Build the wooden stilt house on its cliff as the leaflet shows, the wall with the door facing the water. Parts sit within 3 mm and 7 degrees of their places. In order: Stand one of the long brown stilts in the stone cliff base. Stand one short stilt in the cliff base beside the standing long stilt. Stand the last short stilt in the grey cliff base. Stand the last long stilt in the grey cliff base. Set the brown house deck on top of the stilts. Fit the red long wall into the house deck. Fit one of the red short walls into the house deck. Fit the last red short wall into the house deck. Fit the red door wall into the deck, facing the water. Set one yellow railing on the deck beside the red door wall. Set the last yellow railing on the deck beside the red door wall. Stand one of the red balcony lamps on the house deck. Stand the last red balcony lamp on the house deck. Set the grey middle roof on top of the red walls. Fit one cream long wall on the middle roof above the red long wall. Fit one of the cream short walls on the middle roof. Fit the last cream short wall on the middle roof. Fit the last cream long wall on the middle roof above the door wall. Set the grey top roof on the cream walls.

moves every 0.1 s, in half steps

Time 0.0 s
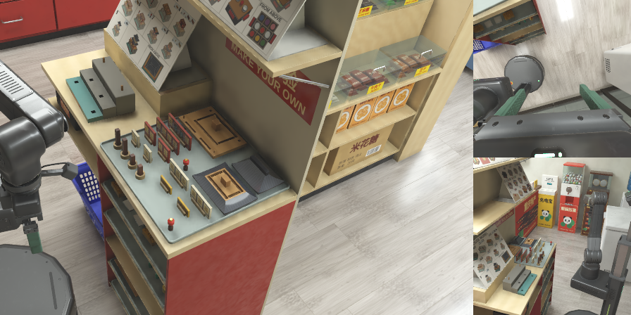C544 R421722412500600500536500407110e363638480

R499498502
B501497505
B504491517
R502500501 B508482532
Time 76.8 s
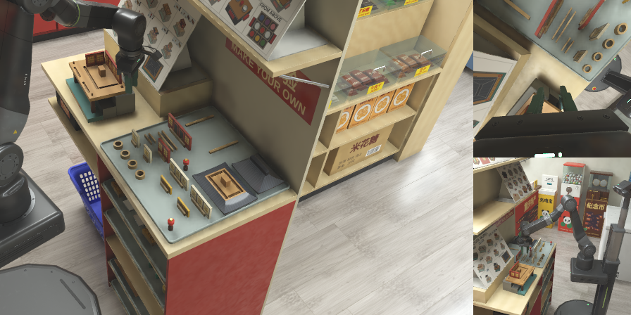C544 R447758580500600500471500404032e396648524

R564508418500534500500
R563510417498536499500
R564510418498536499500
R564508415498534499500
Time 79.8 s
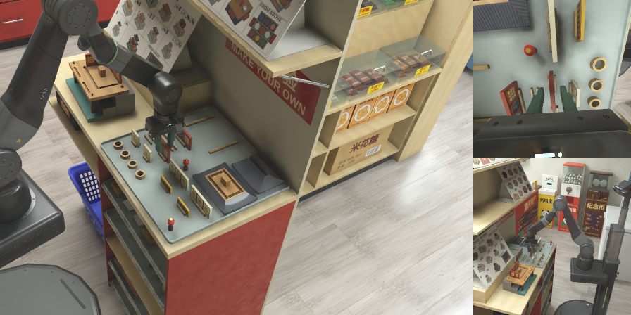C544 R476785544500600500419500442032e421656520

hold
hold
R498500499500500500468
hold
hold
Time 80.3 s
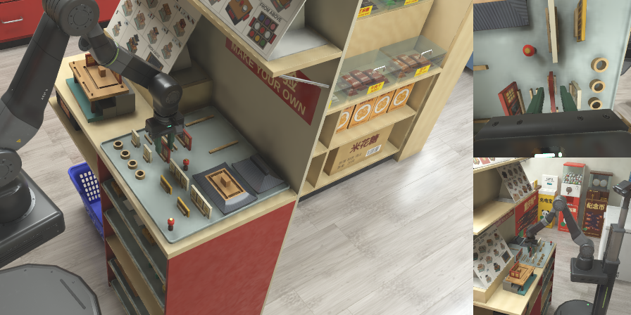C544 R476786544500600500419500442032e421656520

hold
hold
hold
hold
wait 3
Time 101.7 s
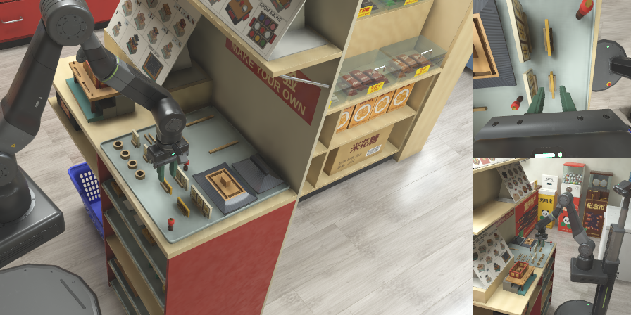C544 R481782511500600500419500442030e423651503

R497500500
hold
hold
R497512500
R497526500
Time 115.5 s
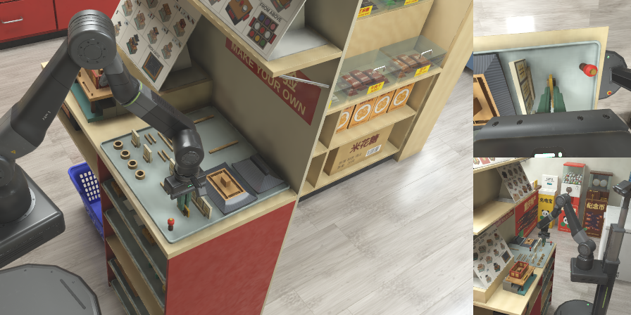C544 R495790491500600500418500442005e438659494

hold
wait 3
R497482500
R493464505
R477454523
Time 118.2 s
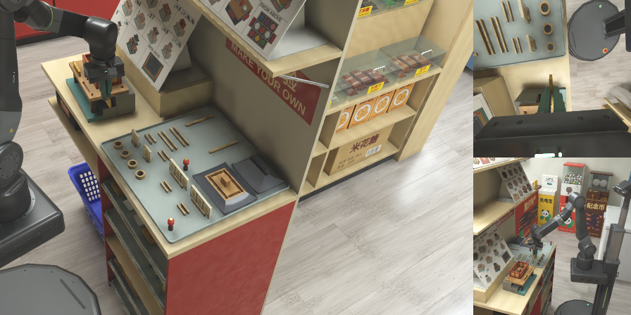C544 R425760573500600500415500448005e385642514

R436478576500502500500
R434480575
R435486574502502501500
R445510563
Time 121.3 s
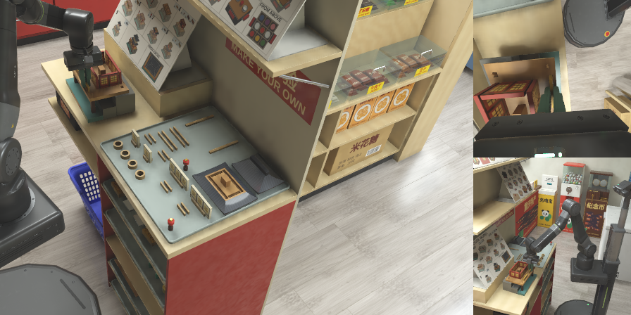C544 R405770597500600500414500450005e380649533

R500500497500502500509
R500500497500500500500
hold
R501496498500500500517
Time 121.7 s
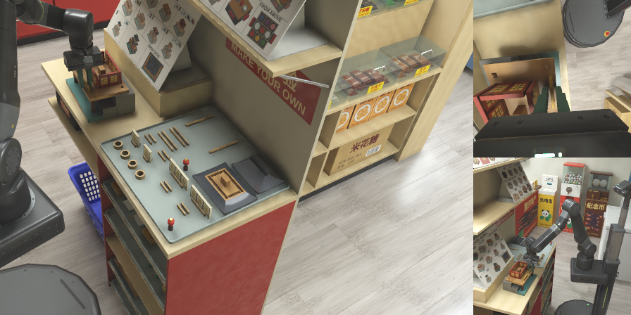C544 R405770596500600500413500450014e380650533

R501480498
R501460496
R504434493
R513420488
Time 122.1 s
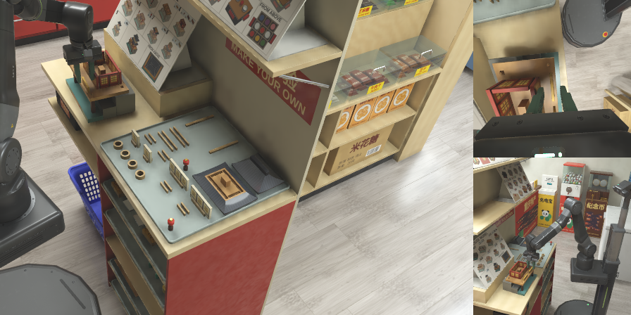C544 R406762596500600500413500450032e379647528

R536428471
R559452454
R574484446
R581508441
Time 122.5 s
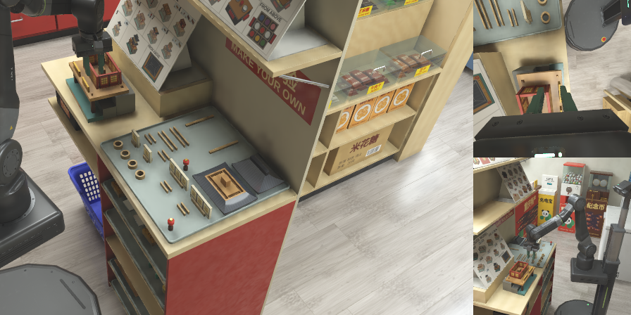C544 R418752588500600500413500450032e382643518

R582520439
R582522439
R581522438
R582520439
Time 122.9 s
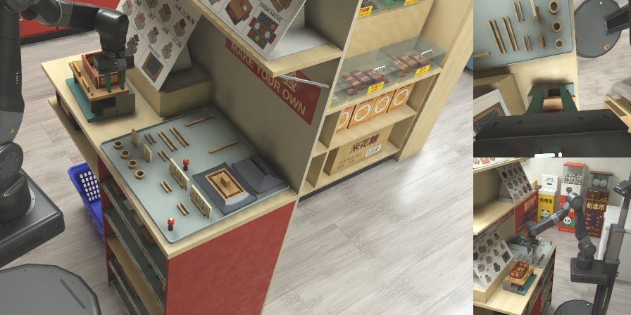C544 R436756574499600500413500450032e390643516

R582520439
R580520440
R580522440
R580522440
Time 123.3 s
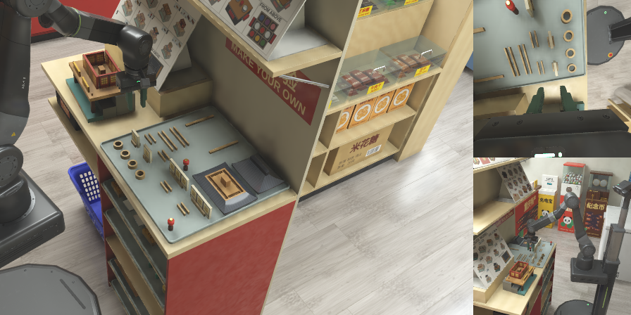C544 R454761561499600500413500450032e399645515

R581520441
R581520441
R582520439
R580522440498498499500
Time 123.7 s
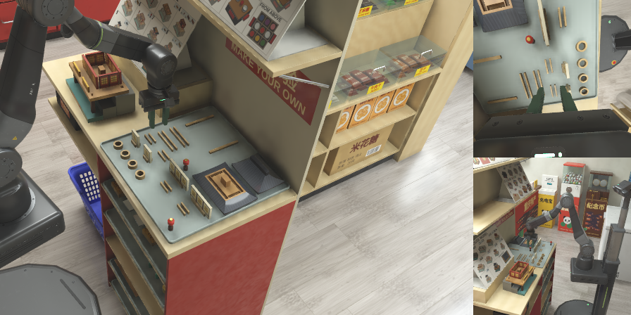C544 R473766548499600500413500450032e410648514

R580520440
R578522441
R572526446
R558532455
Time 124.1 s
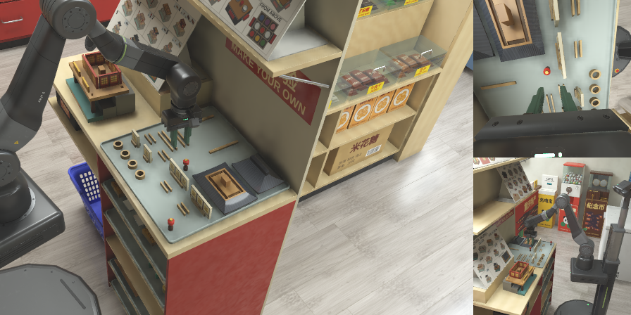C544 R490772535499600500414499449032e423654512

R534534474
R511532491
R498518499
hold
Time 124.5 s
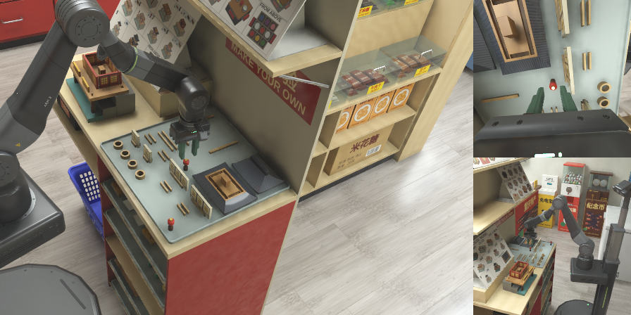C544 R495778532500600500414500449032e429658512

hold
hold
hold
hold
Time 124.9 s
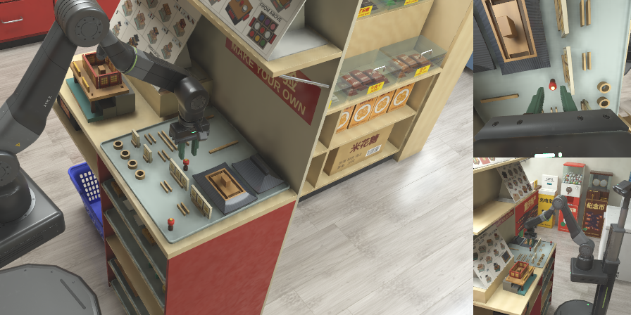C544 R495778532500600500414500449032e429657512

R497498500
R496498502
hold
hold
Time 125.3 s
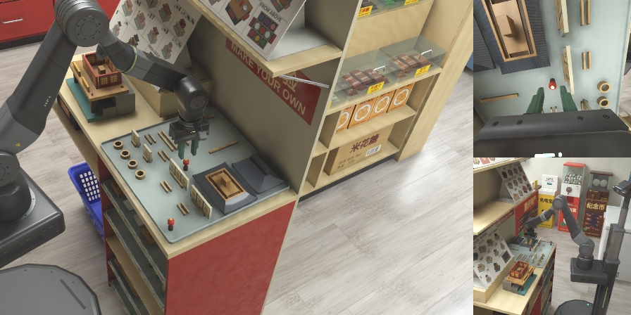C544 R494778532500600500414500449032e429657513

hold
hold
hold
hold
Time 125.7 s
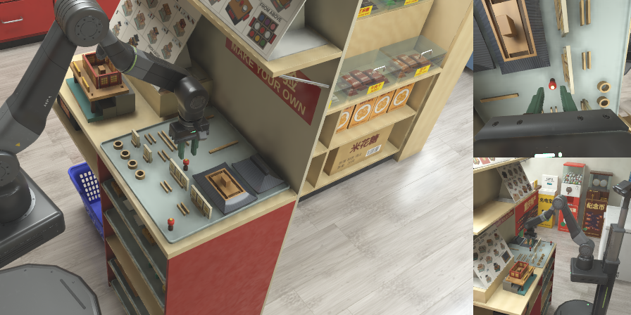C544 R494778532500600500414500449032e429657513

hold
hold
hold
hold
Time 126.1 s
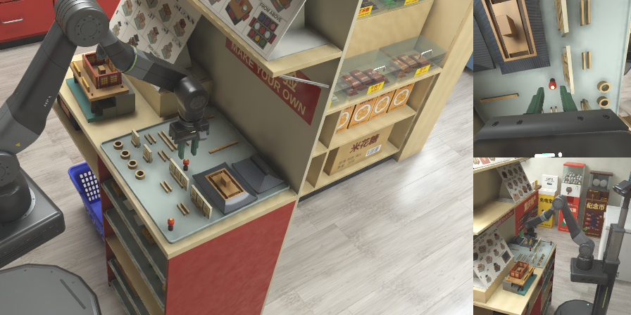C544 R494778532500600500414500449032e429657513

hold
R497516500
R494534500
R496542499
R498536499
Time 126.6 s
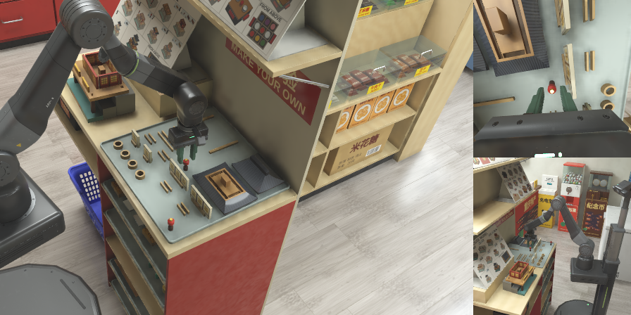C544 R494785532500600500414500449032e431660514

R498522499
hold
hold
R497498500501500498468
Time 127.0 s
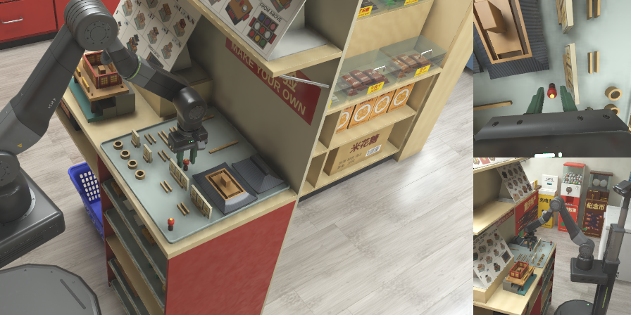C544 R494788532500600500414500449032e433661515

hold
hold
hold
hold
hold
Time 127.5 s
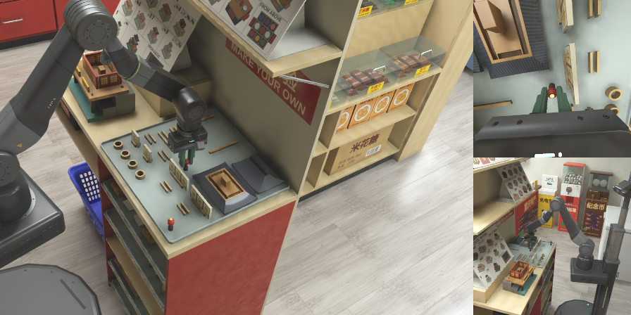C544 R494788532500600500414500449018e433661515

R497480500
R495462503
R478442516
R461434532
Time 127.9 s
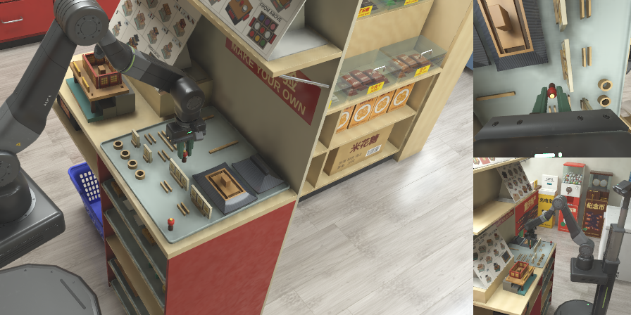C544 R491778535501600500414501449018e428657514

R444442549
R429458563
R424468569
R422470567
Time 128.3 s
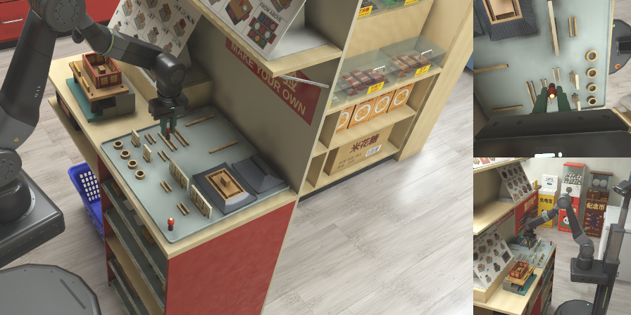C544 R476769549501600500414501449018e415651515

R422470567
R421470566
R422470567
R422470567
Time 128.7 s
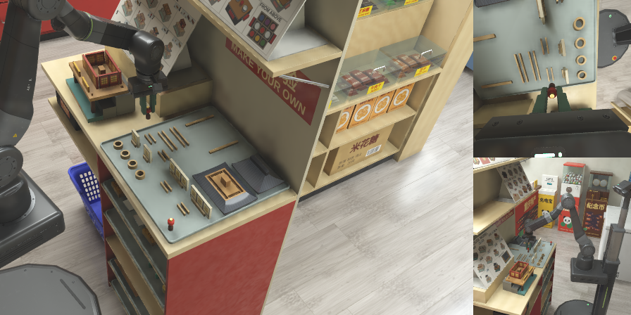C544 R459763564501600500414501450018e403647518

R424470569
R422470567
R422470567
R424470566
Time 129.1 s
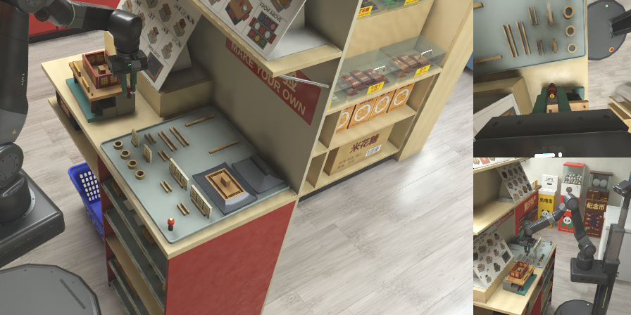C544 R442756580501600500414501450018e394646520

R424472566
R424472566
R424470566
R424470566
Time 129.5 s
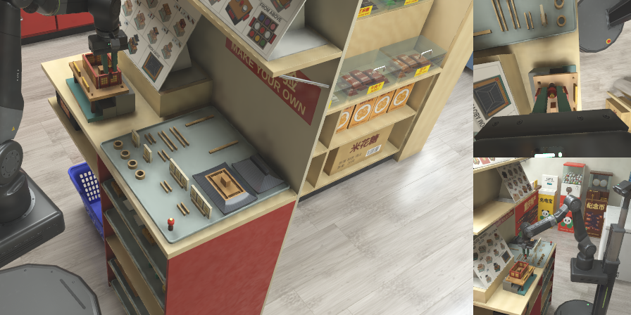C544 R425750595501600500414501449018e386646523

R424470566
R424470566
R424470566
R424472566
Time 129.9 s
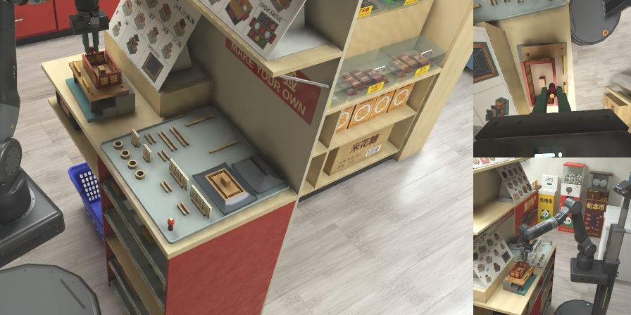C544 R408744610501600500414501449018e380648529

R424472566502502501500
R426478566
R430504561
R440538551
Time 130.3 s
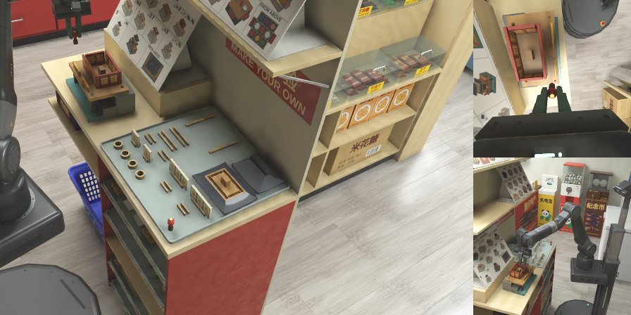C544 R392743625501600500413500450018e374652538

R462568531
R487582512
R497568500
R500544497
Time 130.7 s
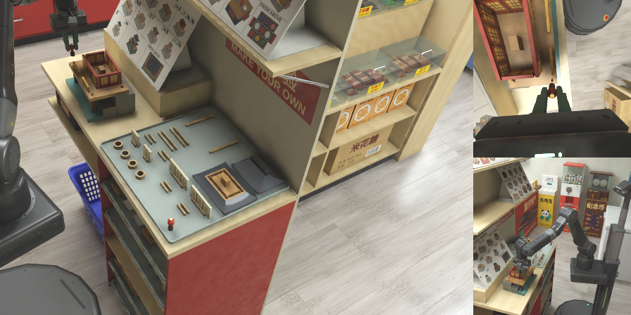C544 R388758628500600500413500450018e372658546

R501522496
hold
hold
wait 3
R501496496
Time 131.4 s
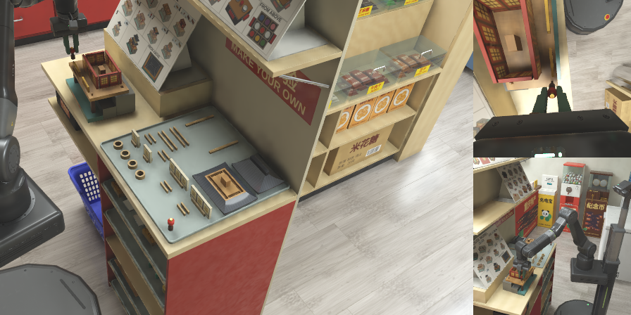C544 R388760628500600500413500450018e372659547

hold
R501498496
hold
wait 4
R500506497499500502500
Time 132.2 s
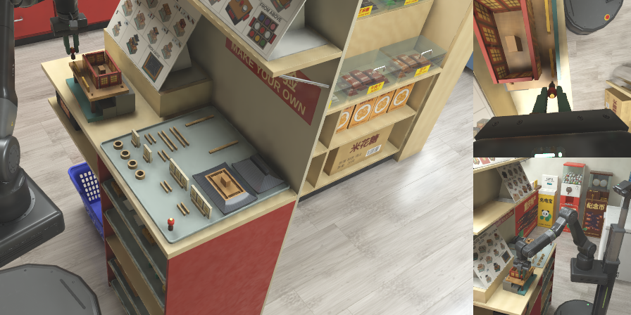C544 R389760628500600500413500450018e372659547

R501512496
R500514497
R500512497
R500514497
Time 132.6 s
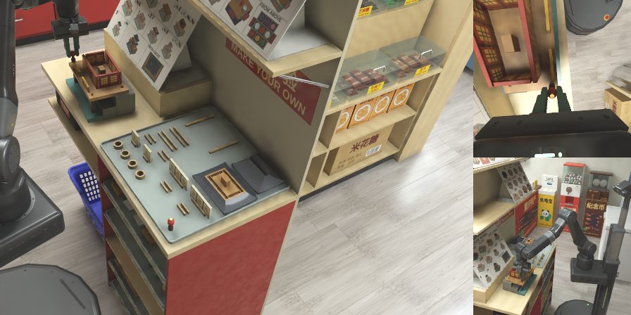C544 R389764628500600499413499450018e372660548

R500516497
R500510497
hold
hold
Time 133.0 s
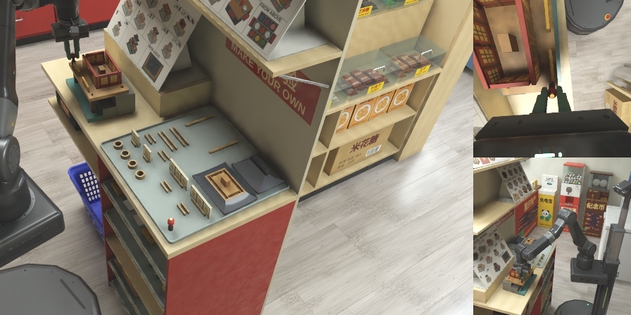C544 R389766628500600500413499450018e372661549

hold
hold
hold
hold
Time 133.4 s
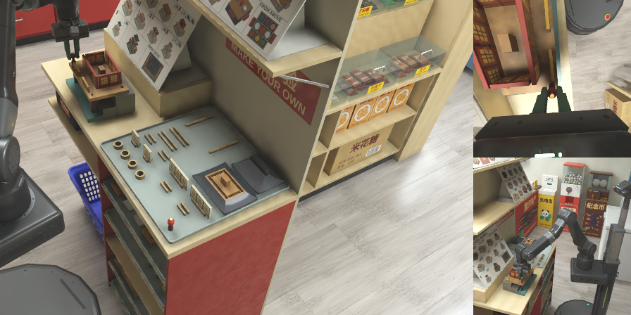C544 R389766628500600500413499450018e372661549

R500500497500500500510
hold
hold
hold
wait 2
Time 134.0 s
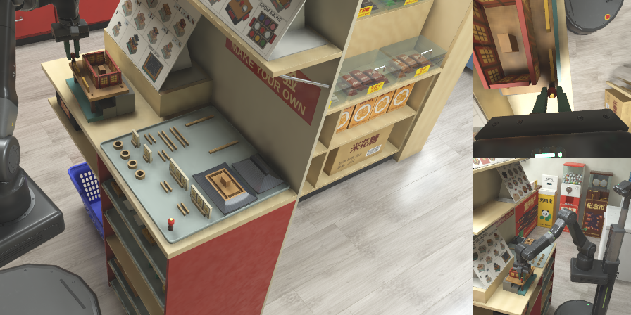C544 R389766628500600500413499450021e372661549

hold
hold
R500486497
R500470497
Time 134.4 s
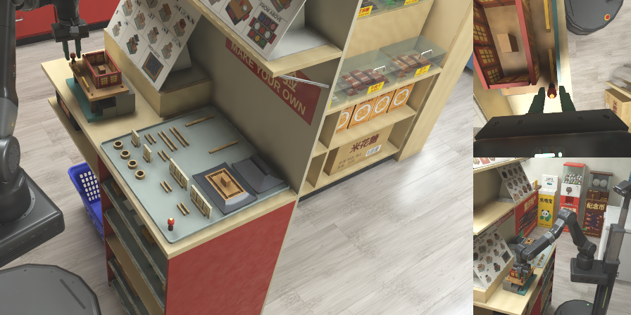C544 R389765628500600499413499450028e372660549

R505448488500500500516
R514430475
R529436451
R546470426
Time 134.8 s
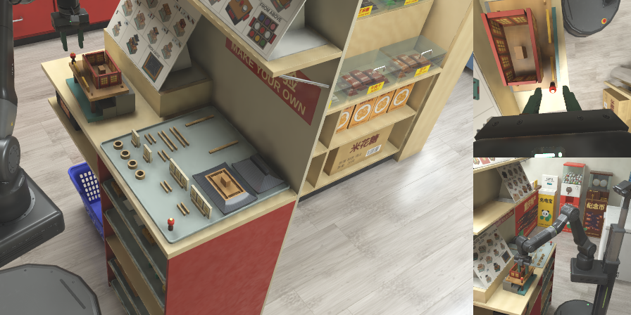C544 R392752622500600499413499450044e374654540

R557496411
R558508407
R558512407
R559512405
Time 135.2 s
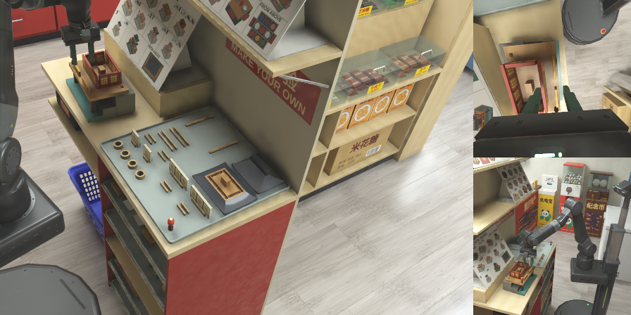C544 R405754603499600500413499450044e379647528

R559510405
R558510407
R559512408
R559512408
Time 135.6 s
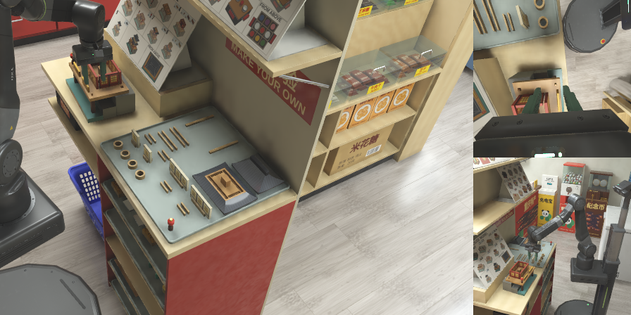C544 R418756582499600500413499450044e383643517

R558512407
R558512407
R558512407
R559512408
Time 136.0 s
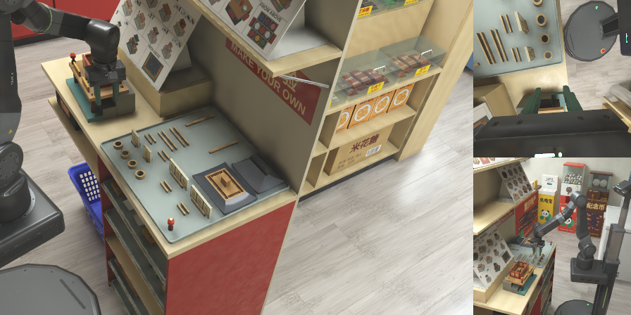C544 R431759562499600500413499450044e386640508

R559512408
R558512407500498497500
R558512407
R559512408
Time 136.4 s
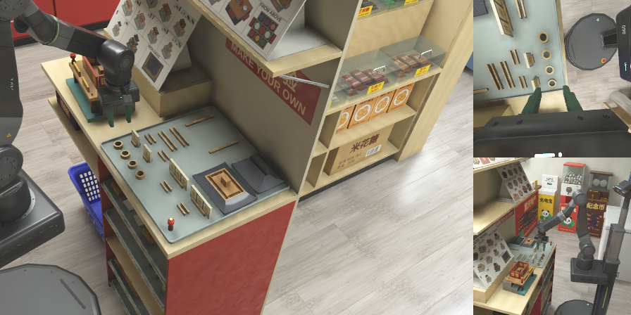C544 R444762541500600500414500450044e390639502

R559512408
R559512408
R559512408
R559512408
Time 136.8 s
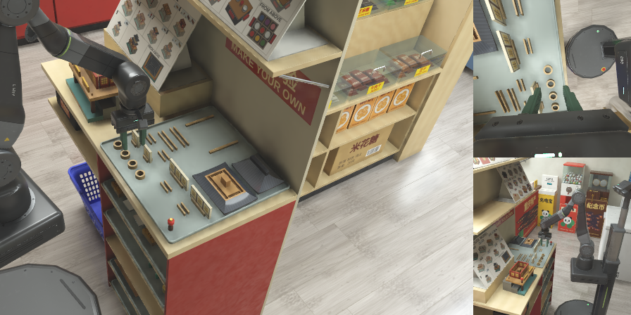C544 R457765521500600500414500450044e397640497

R561512410
R561512410
R559512408
R559512408
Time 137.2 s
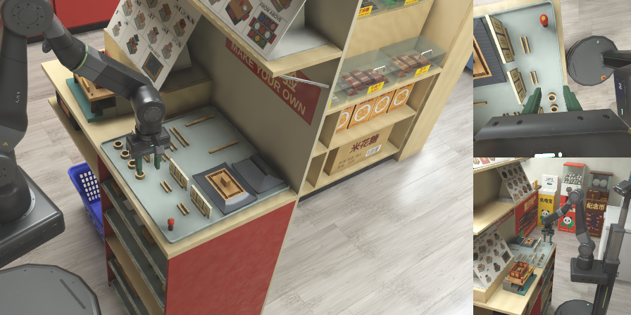C544 R470768500500600501414500450044e407642493

R559512408
R561512410
R558516413
R553520419
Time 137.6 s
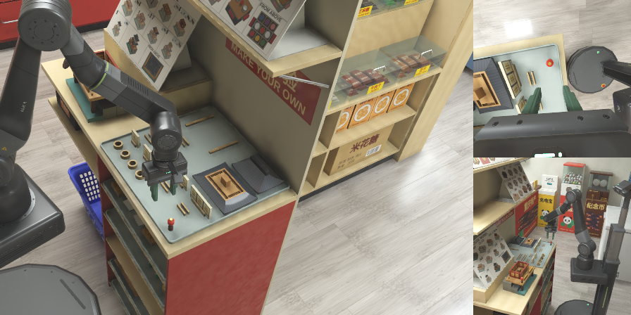C544 R483771480500600500414500450044e418646487

R540526439
R519534469
R505530491
hold
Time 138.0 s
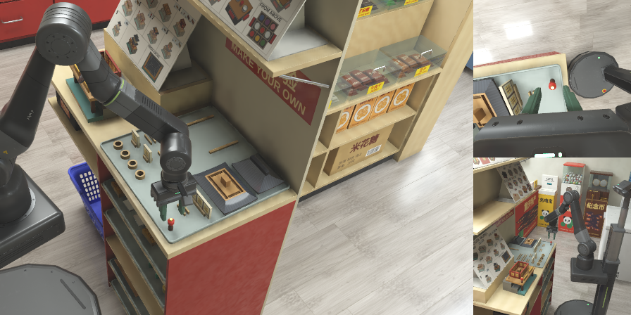C544 R488778472500600500414500449044e427650484

hold
hold
hold
R499500502
R496500505
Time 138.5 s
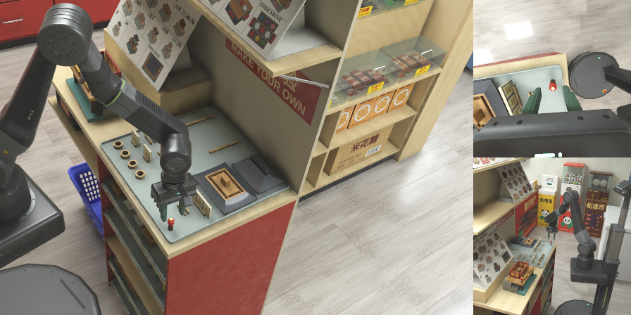C544 R489778472500600500414500450044e427651484

hold
hold
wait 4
R496508502
R495518503
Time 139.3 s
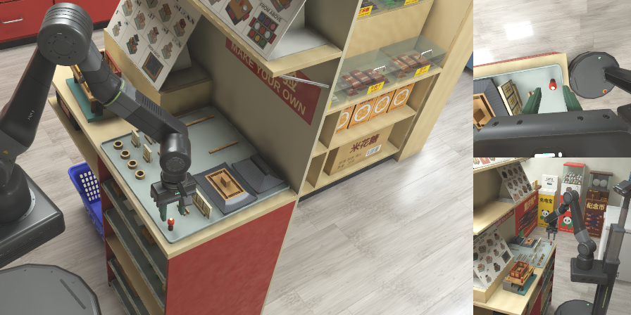C544 R488779472500600500414500450044e428651484

R496528502
R496534502
R497532500
R497522500
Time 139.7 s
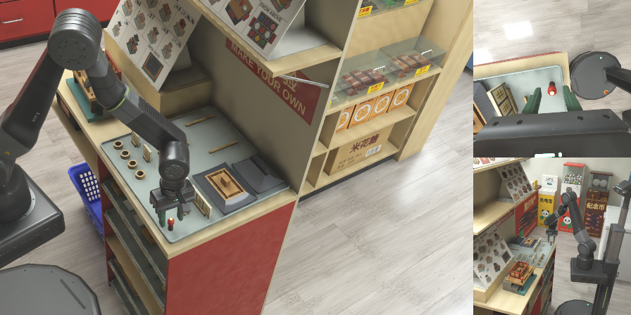C544 R488786472500600500414500450044e432654484

R497510500
R497502500
hold
R497498500500500500460
R497498500500500500460
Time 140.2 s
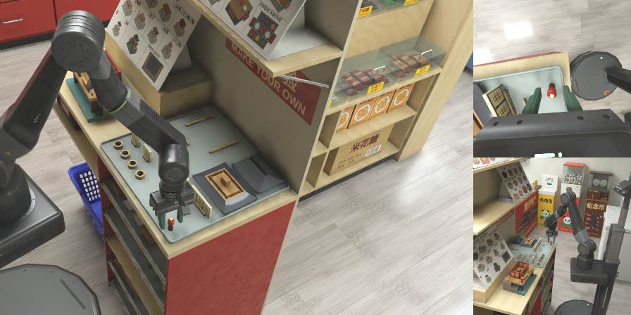C544 R488788472500600500414500450044e433655484

R497498500500500500460
R499498502500500500469
hold
hold
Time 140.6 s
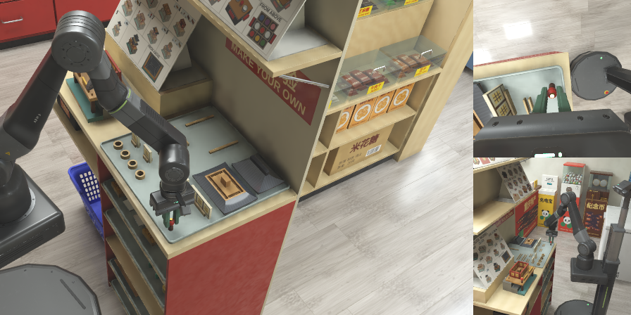C544 R488788472500600500414500450018e433655484

R497498500
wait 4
R495482503
R491466511
R474462536
R457468561
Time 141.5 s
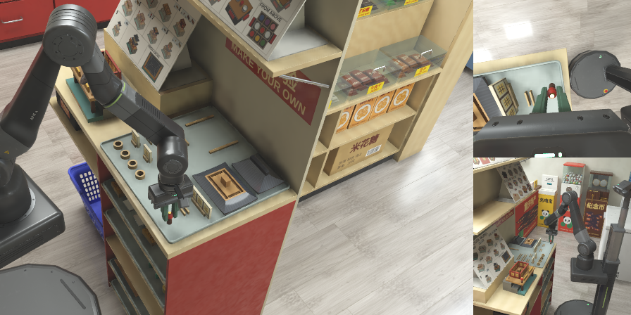C544 R485782476500600500414500450018e428651486

R447474579
R443476583
R442478585
R440478586
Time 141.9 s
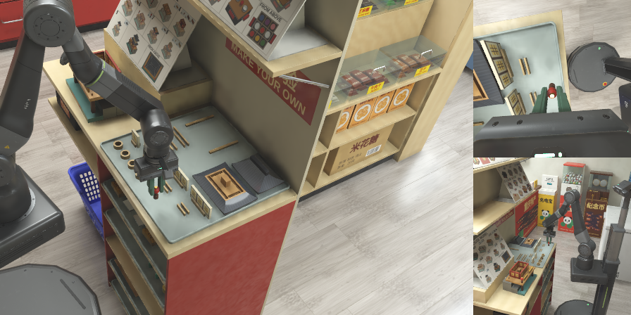C544 R473777494500600499414500450018e416645493

R440478586
R440478586
R442478587
R442478587
